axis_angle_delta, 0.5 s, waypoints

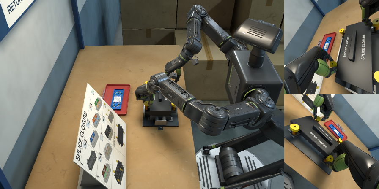R 395 -87 93, 0 0 -100, 98 18 0, 10, tips 15 29 124, 16 63 125, 6 45 63, -10 41 57, -22 41 52. L 526 84 93, 0 1 -100, -65 76 0, 9, tips 16 -30 124, 15 -64 125, 6 -45 63, -9 -41 57, -21 -41 51. Base. Camera 491 1135 996, 4 -78 -63, -100 -3 -2

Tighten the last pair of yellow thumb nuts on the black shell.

right position: 0.1 0.1 -0.1; rotation: 0.00 0.00 -1.00 55.7; gripper: 0.0; thumb: 0.2 1.3 -0.4; index: 0.1 -1.2 -0.4; middle: 0.0 0.0 0.0; ring: -0.1 0.1 -0.1; little: 0.1 -0.1 0.1
left position: 0.1 0.1 0.0; rotation: -0.01 0.01 -1.00 54.9; gripper: 0.0; thumb: -0.1 -1.4 -0.4; index: 0.2 1.3 -0.4; middle: 0.0 0.0 0.0; ring: -0.1 -0.3 -0.2; little: 0.0 0.0 0.0
base: 0.0 0.0 0.0
